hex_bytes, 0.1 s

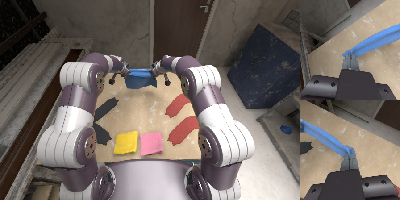R 23 540 635, -28 76 58, 77 -18 61, 5. L -160 532 637, -1 77 64, 75 43 -50, 4. Base. Head 0 52. Camera 1596, 0 79 62, 100 0 0

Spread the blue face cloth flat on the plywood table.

7B77E585C8037DD807FFF7C683385E7E57F0804FB6800800800800800
